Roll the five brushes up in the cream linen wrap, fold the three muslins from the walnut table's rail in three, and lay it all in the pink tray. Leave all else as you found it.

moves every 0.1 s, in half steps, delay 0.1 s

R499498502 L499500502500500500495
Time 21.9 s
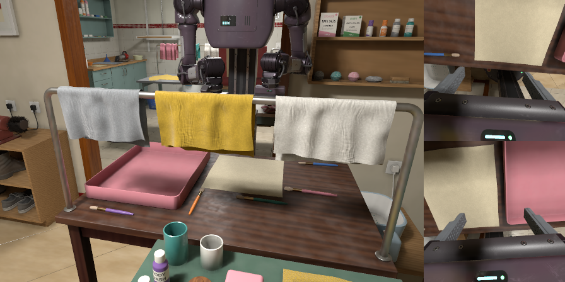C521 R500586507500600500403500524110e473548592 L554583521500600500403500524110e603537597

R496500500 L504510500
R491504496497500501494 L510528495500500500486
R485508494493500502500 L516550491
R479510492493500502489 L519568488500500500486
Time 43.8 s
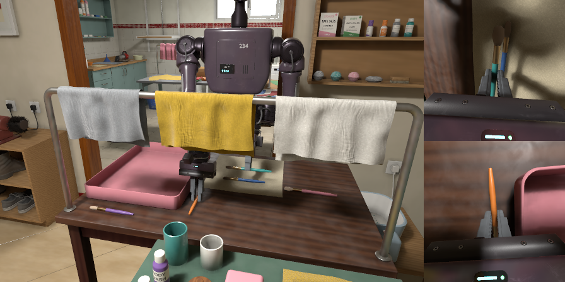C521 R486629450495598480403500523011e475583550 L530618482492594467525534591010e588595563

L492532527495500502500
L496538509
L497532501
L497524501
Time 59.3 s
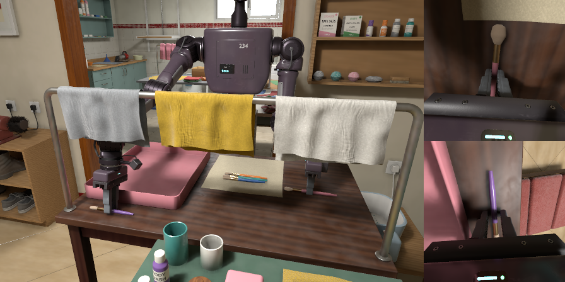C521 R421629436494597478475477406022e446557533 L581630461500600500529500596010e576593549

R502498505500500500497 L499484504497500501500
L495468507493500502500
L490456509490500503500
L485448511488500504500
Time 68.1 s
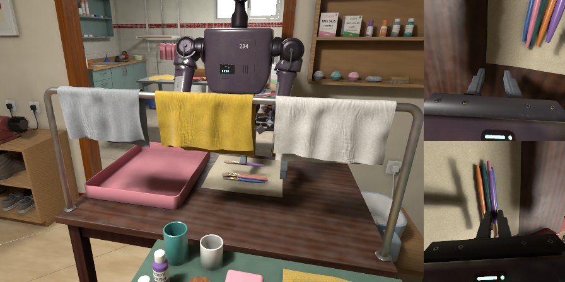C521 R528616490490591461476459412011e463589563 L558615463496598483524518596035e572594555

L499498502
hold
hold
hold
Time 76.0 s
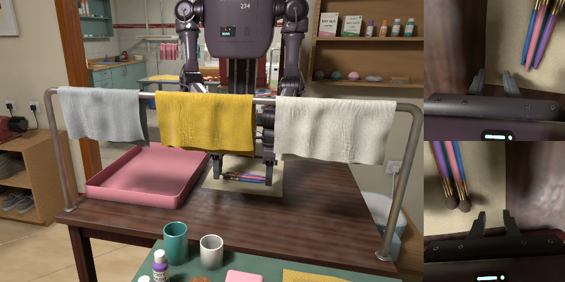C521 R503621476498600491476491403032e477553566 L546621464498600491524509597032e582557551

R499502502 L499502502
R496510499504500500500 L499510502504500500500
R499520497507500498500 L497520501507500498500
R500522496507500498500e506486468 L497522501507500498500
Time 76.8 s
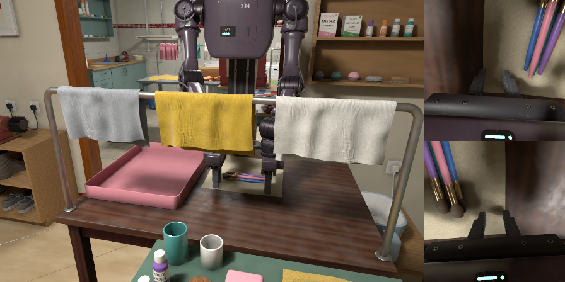C521 R503629474500600499476499403032e477550558 L546629463499600499524501597032e580555546

hold
L500498504
hold
hold
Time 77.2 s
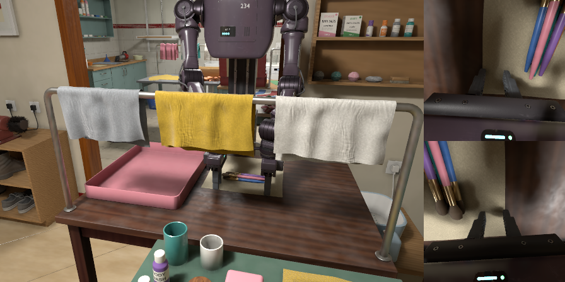C521 R503630474500600500476500403032e478549557 L545629463500600500524500597032e579555545

hold
R499500502 L499500502
R499502504 L499502502
R499504504
L499502502
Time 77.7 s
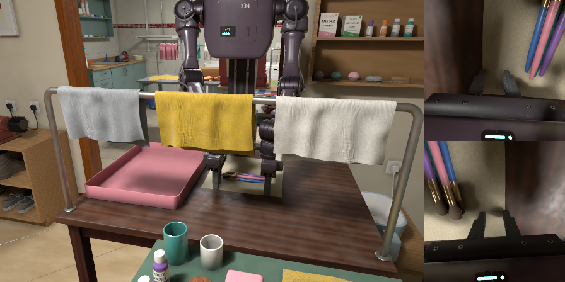C521 R503630474500600500476500403032e478549557 L545630463500600499524501597032e579555545

R499506504
R499506504500500500496 L499504502500500500495
L500504504
R500504506500500500491 L500504504500500500490
L500504506500500500490
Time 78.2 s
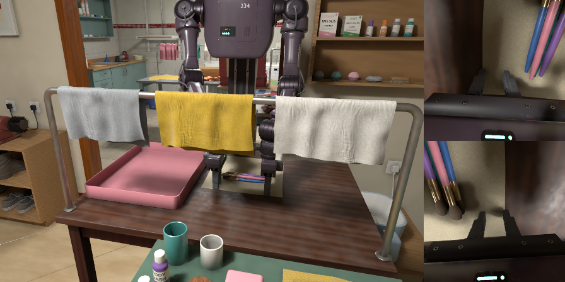C521 R503630474500600500476500403032e478549557 L545630463500600499524501597032e579555545

R499504508 L502504507500500500497
R499504508500500500497 L501504509
R499506508500500500494 L502504507500500500497
R499506508 L502504507
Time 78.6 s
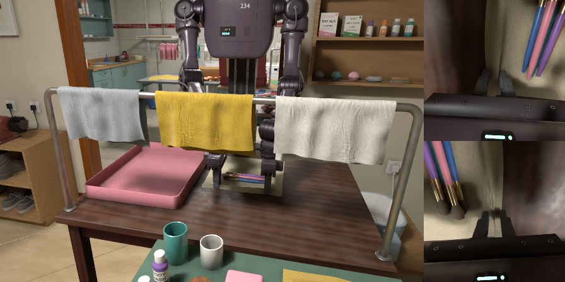C521 R503630474500600499476499403020e478549558 L545630464500600499524501597020e580555546

R499504508502500501497 L502504507501500498497
R501504509 L501504509
R501506509500500500496 L502504507500500500496
L503504510
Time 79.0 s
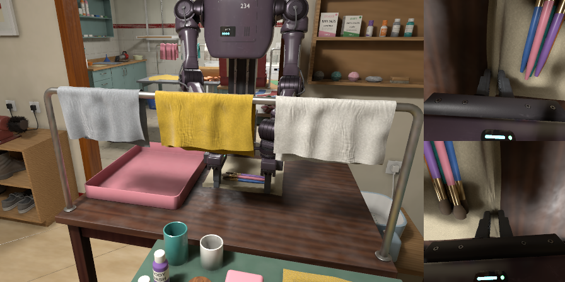C521 R503630475500600500476500403014e478550558 L546630465500600499524501597014e580555546

R500506511500500500497 L501504509502500501497
R500506511 L502504507
R500506511502500501497 L502506507
L501506509
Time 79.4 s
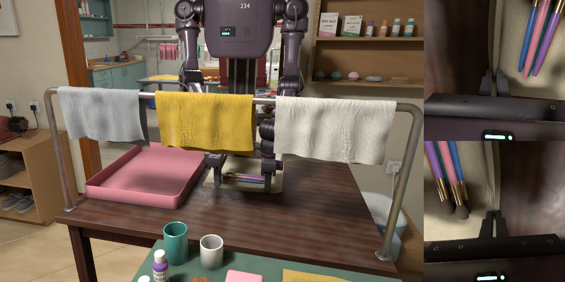C521 R503630476500600499476499403005e477550559 L546630465500600500524500597008e580556547

R501504509 L502506511
R500504511
R500504511 L503506510
hold
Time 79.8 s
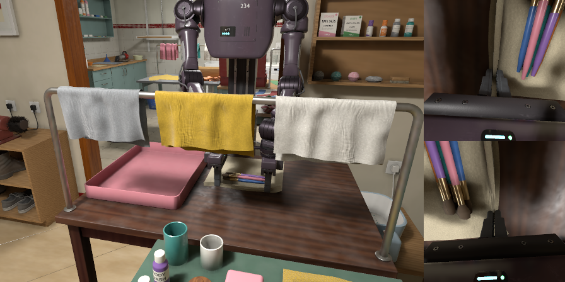C521 R504630477500600499476499403002e477550560 L546630466500600500524501597008e580556548

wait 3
R500506506
hold
hold
R499500508497500501500 L501500509498500499500
R500494511493500502500 L502494511494500500500
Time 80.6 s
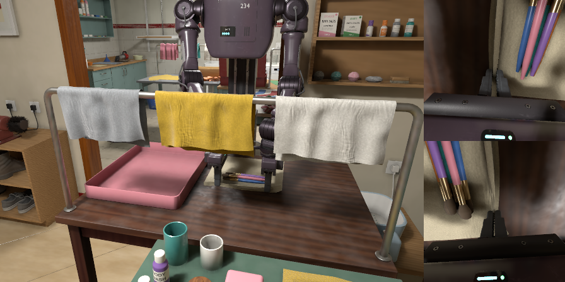C521 R504630477500600499476499403002e477551560 L546630466500600499524501597008e580556548

R500486511490500503500 L503486510489500502500
R500478511486500503500 L503478510486500503500
R502476511484500503500 L504478512483500504500
R501478513483500504500 L503478514481500504500
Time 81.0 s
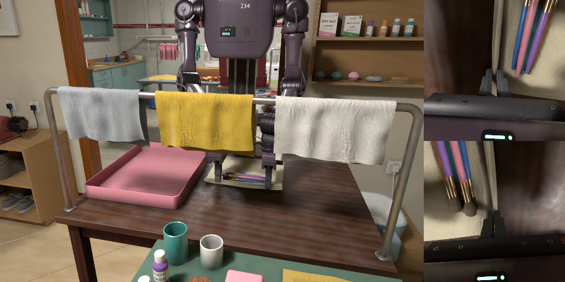C521 R504627479498599490476490403002e474553566 L547627468498600490524510597008e584557554

R501482513483500504500 L503482514481500504500
R503488514483500504500 L503486514483500504500
R503488514481500504500 L503488514483500504500
R503488516481500504500 L503488514483500504500
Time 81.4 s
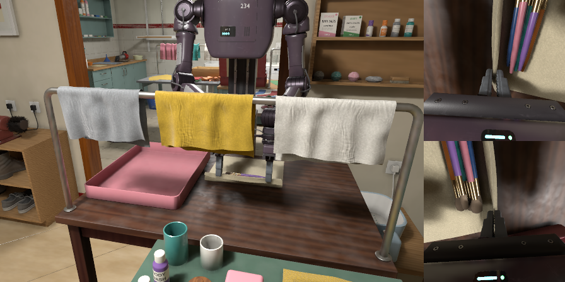C521 R505623481494597477476477406002e467555572 L547623471495597477524524594008e592557562

R503486516483500504500 L503486516481500504500
R503488516483500504500 L503488516481500504500
R504492517481500504500 L504492517483500504500
R504496517481500504500 L503496516483502504500
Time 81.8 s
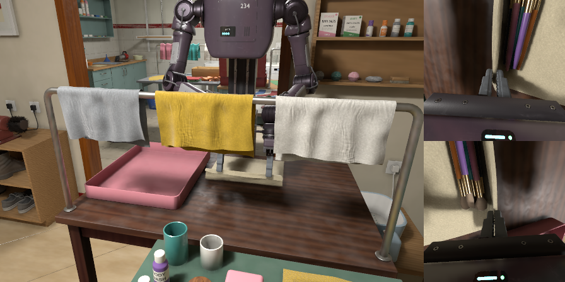C521 R505621485491593464477463410002e458554576 L548621474492593464523537590008e602555568

R503498516483500504500 L503498516483502504500
R503500516483500504500 L504500517483500504500
R504500517483500504500 L503500516481500504500
R504500517483500504500 L502500518481500504500
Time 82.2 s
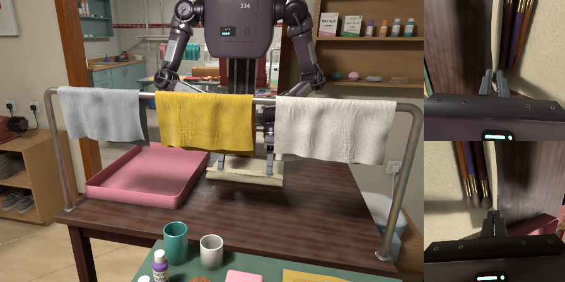C521 R506620488488587452479451416002e449551574 L549621478488587453522549585008e611552571

R504502517483500504500 L504500519483500504500
R504502519481500504500 L504504519483500504500
R502506518483500504500 L503506516481500506500
R503506516483500504500 L503506516481500504500
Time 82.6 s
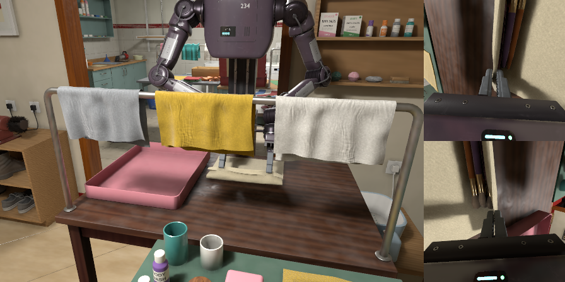C521 R507621492486580441480440423002e444548568 L550621481485580441520561577008e617549573

R503504514485500505500 L503504514486500503500
R502504511488500504500 L504502512489500502500
R501502509490500503500 L503502510490500503500
R500500506493500502500 L502502507493500502500
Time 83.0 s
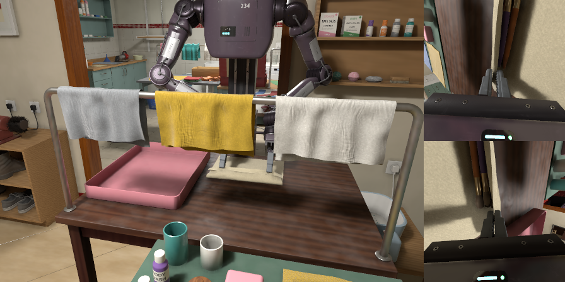C521 R508622494483573433482431430002e446546563 L551622484483572433518569570008e619547576

R499500504
hold
hold
R500500504497500501500 L499498504497500501500
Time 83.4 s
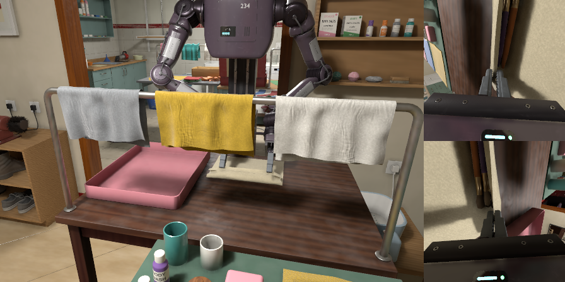C521 R508622495483571432483430431002e446546562 L551623484483571432518571569008e620547577

R501502509493500502500 L500500506495500502500
R502504511491500501500 L501502509490500503500
R503504514490500503500 L501500509489498502500
R501508513490500503500 L501504513490498503500
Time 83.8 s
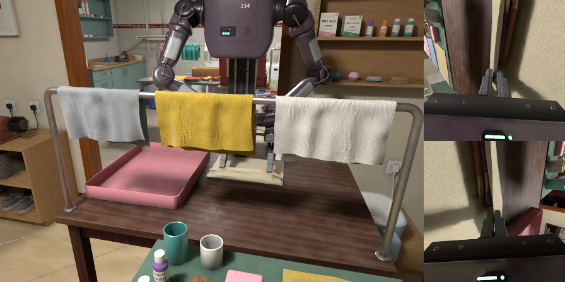C521 R508623496482567428483426435002e448546561 L551623485482567428516574565008e620547578

R501510513490500503500 L501508513490500503500
R502508511493500502500 L502508511493500502500
R503506510496500500500 L501506509496500500500
R500504506497500501500 L500504506
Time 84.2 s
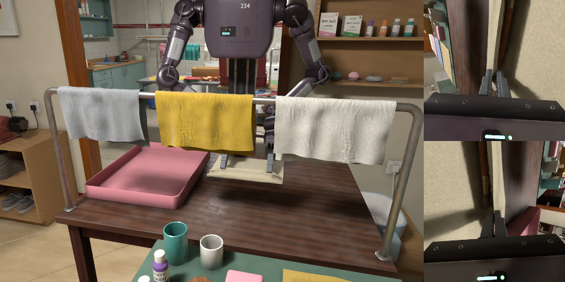C521 R509625498481563424485422439002e452547560 L551625487481562424515578561008e619546580

hold
hold
hold
R499500502500500500518 L499498502500500500512
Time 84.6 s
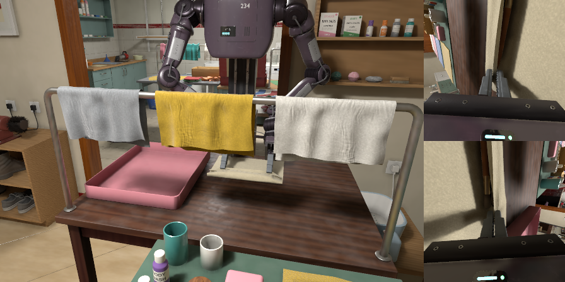C521 R509626499481562424485422440002e453548560 L551625488481562424515579560008e619547580

hold
hold
hold
hold
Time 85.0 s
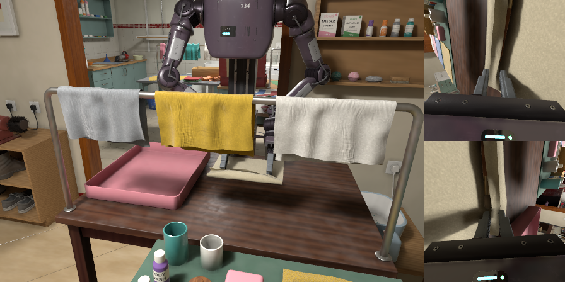C521 R509626499481562424485422440020e453548560 L551625488481562424515579560020e619547580

hold
hold
hold
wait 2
R503494514501500498500 L502494511
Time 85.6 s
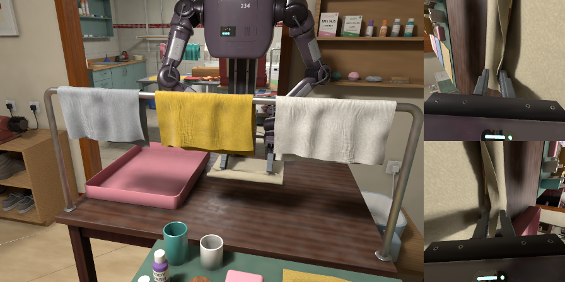C521 R509626499481562424485422440020e453548560 L551625488481562424515578560020e619546580

R505488526503500499503 L504488523503500499503
R506484530507500498500 L505484532507500498500
R506482530511500498512 L507482533510500497512
R503482520514502497500 L506482519515500495500
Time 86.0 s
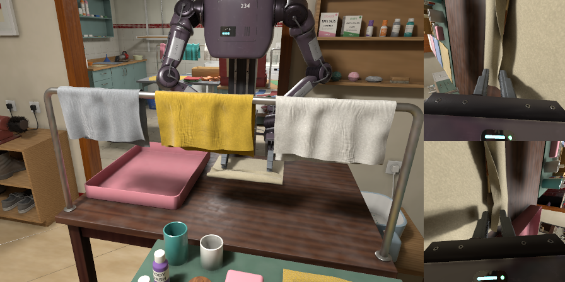C521 R510624503482564426484424437020e452547560 L552623492481564426515577562020e621545582

R502482507519502496522 L500482506519500494510
R499484502521500495500 L500482500521500495500
R499482502520500493510 L499482502521500495509
R499480502519500494500 L499480504519500494500
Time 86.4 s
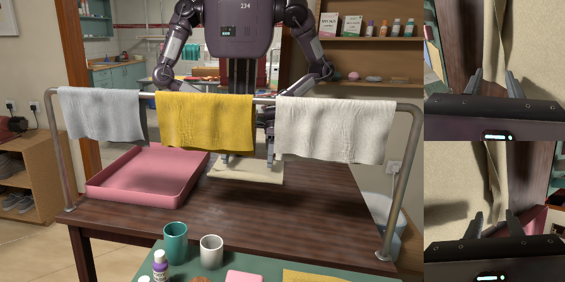C521 R511620505483575436482433428042e446546563 L553619494484574435518567572042e624543582

R500480504519500494506 L499480504519500496506
R500484504517500496500 L499484502519500496500
R499488504514500497503 L499488502514500497503
R499490502510498497500 L499490502510500497500
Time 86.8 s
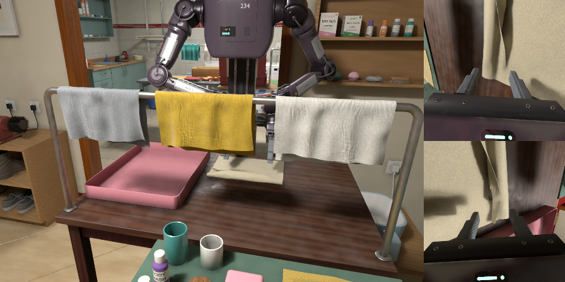C521 R511616506486584447479445419057e442548571 L553615494487584447520555581057e625543580

R499492502507500498500 L501492503507500498500
hold
hold
hold
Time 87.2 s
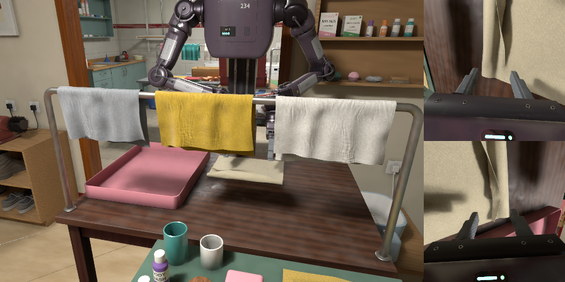C521 R511615506488587452479451416060e443549575 L553614494488587452521550584060e624543580

hold
R501500513505500498497 L501502513505500498497
R505504526512500496490 L505504527512500496490
R509506540519500494500 L508504541519500496500
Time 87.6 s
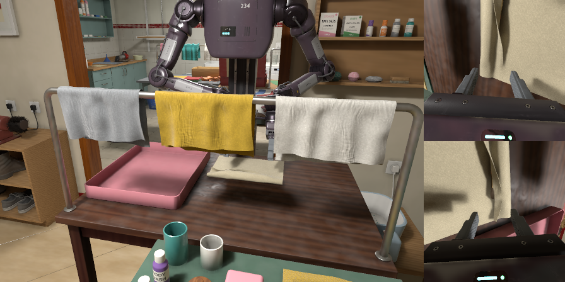C521 R511615507489589455478453414060e443549576 L553614496489588454521547586060e624543580

R513506550524500494482 L511506549524500494485
R515506557526500493500 L513508556526500493500
R513506561528500494486 L514508559529500492492
R513508563528500494500 L513508561531500492500
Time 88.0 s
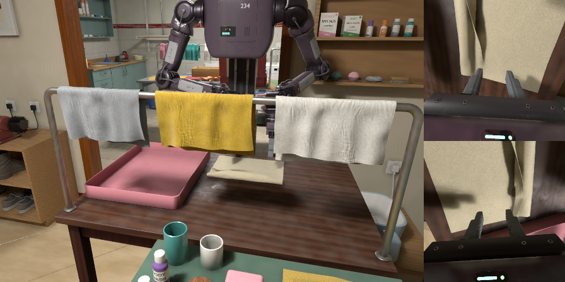C521 R514617518493596472476472407036e448553588 L556616507493596471523529593036e621543587

R515510561529500492497 L513510563531500492497
R515520563529500492500 L514518565529500492500
R515530563526500495500 L515530563526500493500
R510540547519500496500 L511540545519500496500
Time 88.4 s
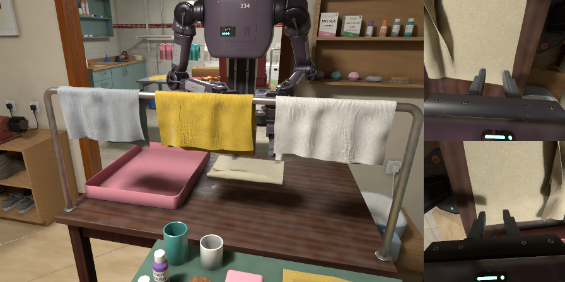C521 R517620532499600494476494403032e459556602 L559620521499600494524507597032e609545597

R505544526 L506544524510500497500
R503536510503500499500 L503536510
R499526502 L500526504
R499514502 L499514502
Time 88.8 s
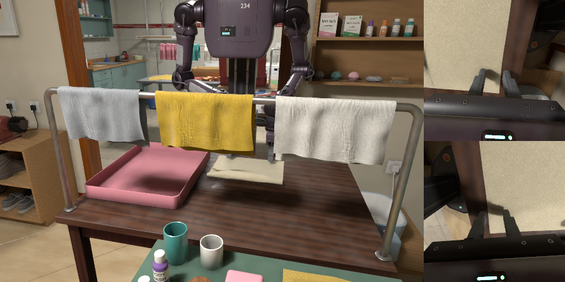C521 R518629537500600501475501403032e464556606 L561628526500600501524499597032e607545598

hold
hold
R499496497500500500505 L499494497500500500506
R497492490500500500508 L498492493500500500508
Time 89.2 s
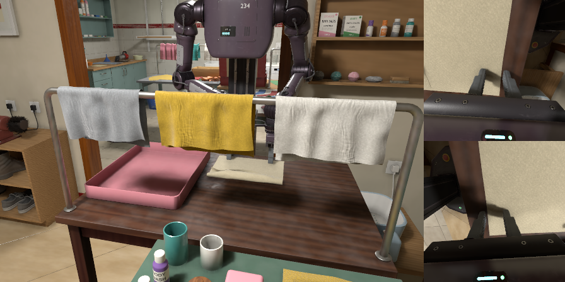C521 R518630537500600500476501403032e465556607 L561629526500600500524500597032e607546597

R496492488 L497494490
R496496488 L495498490
R497502490 L496502494
R498506495 L499506497
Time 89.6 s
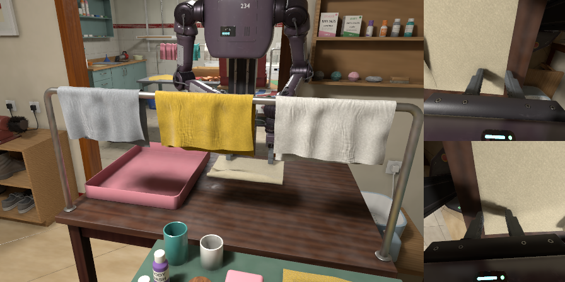C521 R518629534500600501476501403040e466556606 L560629523500600500524499597040e605547596

hold
L500500500
R499500502
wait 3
R501500503 L499500502
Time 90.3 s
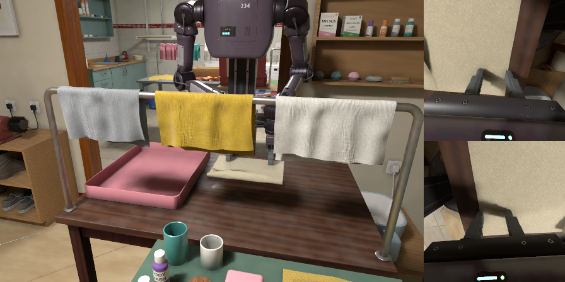C521 R518630533500600501476501403040e466556605 L560629523500600500524499597040e605547595

R501502503 L499502502
R499504502 L499504502
L499504502
hold
L501504503
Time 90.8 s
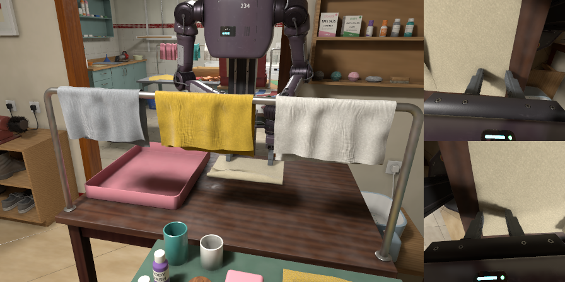C521 R518630533500600500475500403040e466556605 L560630523500600500524500597040e605547595

R499506502500500500495 L499504502500500500495
R498504499 L500504500
R499504497500500500490 L498504499500500500490
R499504497500500500490 L499504497500500500490
R497504497500500500496 L501504498500500500497
L501504498
